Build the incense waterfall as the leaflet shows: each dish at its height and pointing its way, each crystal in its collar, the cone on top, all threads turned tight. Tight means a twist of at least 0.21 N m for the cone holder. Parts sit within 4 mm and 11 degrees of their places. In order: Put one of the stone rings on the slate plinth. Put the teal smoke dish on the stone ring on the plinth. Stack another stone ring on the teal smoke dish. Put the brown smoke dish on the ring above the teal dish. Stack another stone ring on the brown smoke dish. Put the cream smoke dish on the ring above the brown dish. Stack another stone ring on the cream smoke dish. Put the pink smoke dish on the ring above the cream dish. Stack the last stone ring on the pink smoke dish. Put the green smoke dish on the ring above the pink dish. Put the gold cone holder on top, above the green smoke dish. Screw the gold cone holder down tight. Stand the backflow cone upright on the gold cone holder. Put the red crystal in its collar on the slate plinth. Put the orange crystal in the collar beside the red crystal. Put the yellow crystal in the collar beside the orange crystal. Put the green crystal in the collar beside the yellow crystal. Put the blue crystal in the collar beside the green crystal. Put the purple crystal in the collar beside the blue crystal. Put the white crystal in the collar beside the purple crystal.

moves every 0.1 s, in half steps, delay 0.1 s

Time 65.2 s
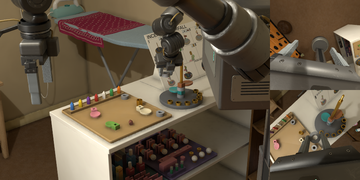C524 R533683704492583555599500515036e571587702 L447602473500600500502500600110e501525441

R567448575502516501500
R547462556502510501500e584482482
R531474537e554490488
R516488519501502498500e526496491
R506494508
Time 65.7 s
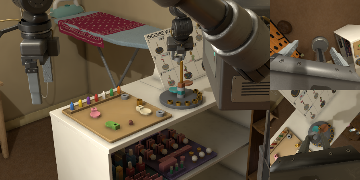C524 R547672719498583556600500503036e596579698 L447602473500600500502500600110e501525442

hold
hold
hold
hold
hold
R508500515
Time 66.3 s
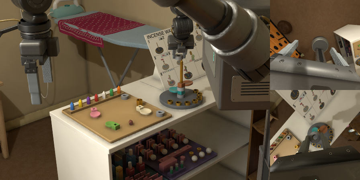C524 R547672721499583556600500503036e597579698 L447602473500600500502500600110e501525442

R515502531
R520508541
R520516538499500502500
R513526524
R507532511
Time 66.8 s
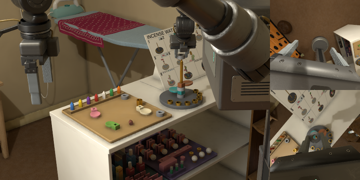C524 R551674728499583556600500503036e601578696 L447602473500600500502500600110e501525442

R498534499e489514507
R498538499e486516507
R498554499e477520509
R501572498
R500584500
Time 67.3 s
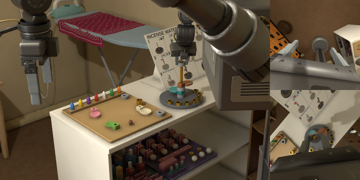C524 R551684728499583556600500503036e599581697 L447602473500600500502500600110e501525442

R500588500e419516521
R500578500e413514516
R501566498e419516512
R501548498
R501532498
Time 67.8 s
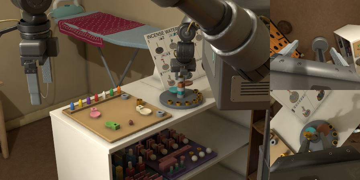C524 R551703728498583556600500503036e581585701 L447602473500600500502500600110e501525442

R501514498
hold
hold
R500504500
hold
R500504500498500499517
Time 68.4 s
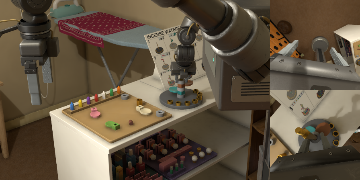C524 R551705728498583556600500503036e577587701 L447602473500600500502500600110e501525442

hold
hold
hold
R499490492
R500476482e513486500
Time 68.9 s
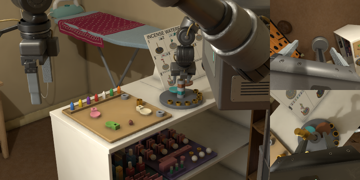C524 R551706728499583556600500503053e576587701 L447602473500600500502500600110e501525442

R487466468e510486498
R466466453
R433486443499496502494
R406512444499490502500
R388534447497476500492
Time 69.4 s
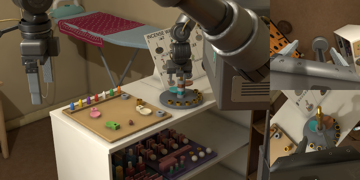C524 R543700719497583555600500504048e576586702 L447602473500600500502500600110e501525442

R381542449494458498500
R379544447493444496500
R383542446491436498500
R391540447491438498497
R400534452491442498500
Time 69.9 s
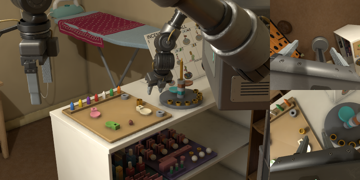C524 R513711705478587545589500545042e557597700 L447602473500600500502500600110e501525442

R420528461494454498500
R444518473496468499500
R469510484498480499500e478506495
R487504494
hold
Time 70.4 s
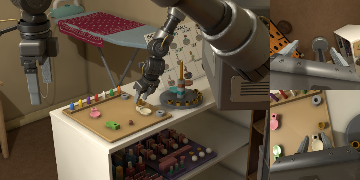C524 R501715699469588536575500566042e552600699 L447602473500600500502500600110e501525442

hold
hold
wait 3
R500514500
R500528500
R498542499
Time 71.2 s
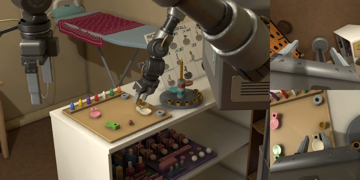C524 R501716699469588536575500566042e550600698 L447602473500600500502500600110e501525442

R498546499
R500540500
R501528498500500500460
R500512500499500502460
R501504498499500502462
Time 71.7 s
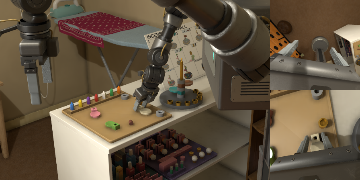C524 R501725699469588536575500566038e545606696 L447602473500600500502500600110e501525442

hold
R500496500
R502476501
R503450503
R518412510
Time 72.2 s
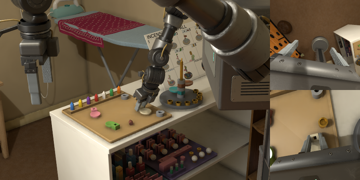C524 R501725699469588535575500566025e546606696 L447602473500600500502500600110e501525442

R534386518500502500500
R559378532
R579388540
R594400550e649428501
R602404555e658434487
